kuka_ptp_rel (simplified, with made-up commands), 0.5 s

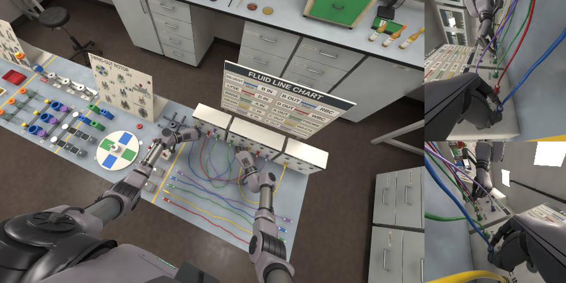R joints 15 -6 46 108 -44 -159, 541 4 56, 76 29 -58, 18 77 61, 1, tips 15 35 124, 21 58 125, 5 45 63, -12 43 56, -28 40 51. L joints 5 15 70 86 -40 -136, 537 269 57, 75 3 -66, -24 94 -23, 1, tips 12 -35 124, 21 -57 126, 5 -45 63, -12 -43 55, -28 -40 51. Torso joints 778. Base. Camera 211 23 925, 33 15 -93, 42 -91 0

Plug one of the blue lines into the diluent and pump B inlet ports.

R: PTP_REL {A1 1.46, A2 0.16, A3 -1.87, A4 0.68, A5 -0.16, A6 -0.66}
R: GRIP(0.2)
R: SET_thumb({thumb_x 0.2, thumb_y 9.5, thumb_z -4.5})
R: SET_index({index_x -1.0, index_y -8.8, index_z -5.0})
L: PTP_REL {A1 1.18, A2 -0.14, A3 -1.09, A4 -0.18, A5 -0.22, A6 -0.05}
L: GRIP(0.5)
L: SET_thumb({thumb_x 0.2, thumb_y -10.8, thumb_z -5.1})
L: SET_index({index_x -1.0, index_y 8.5, index_z -4.8})
L: SET_ring({ring_x 0.0, ring_y 0.0, ring_z 1.1})
